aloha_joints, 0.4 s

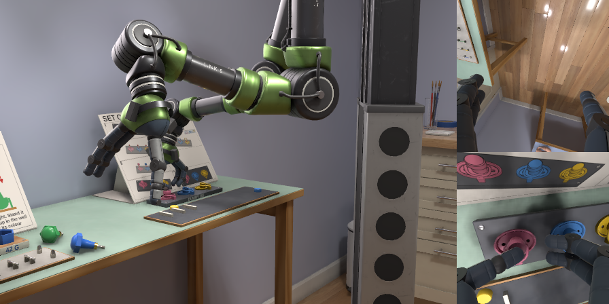R joints 22 7 70 29 -75 91, 474 -356 859, -10 -18 -98, -49 -84 20, 25, tips 0 -19 126, 12 23 131, -12 23 130. L joints 29 -8 119 -35 -111 -63, 368 448 1056, 31 17 -93, -86 47 -20, 126, tips 0 75 145, 12 -74 147, -12 -74 147. Torso joints 827. Base. Camera 68 1386 1264, 13 -98 -16, -99 -13 0
[0.504, -0.140, 2.076, -0.612, -1.938, -1.096, 1.00, 0.000, 0.075, 0.145, 0.012, -0.074, 0.147, -0.012, -0.074, 0.147, 0.390, 0.129, 1.225, 0.507, -1.312, 1.587, 0.20, 0.000, -0.019, 0.126, 0.012, 0.023, 0.131, -0.012, 0.023, 0.130, 0.827, 0.000, 0.000, 0.000]

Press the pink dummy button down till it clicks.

[0.498, -0.137, 2.076, -0.615, -1.944, -1.095, 1.00, 0.000, 0.075, 0.145, 0.012, -0.074, 0.147, -0.012, -0.074, 0.147, 0.386, 0.148, 1.157, 0.507, -1.271, 1.571, 0.28, 0.000, -0.030, 0.133, 0.012, 0.022, 0.131, -0.012, 0.023, 0.130, 0.826, 0.000, 0.000, 0.000]
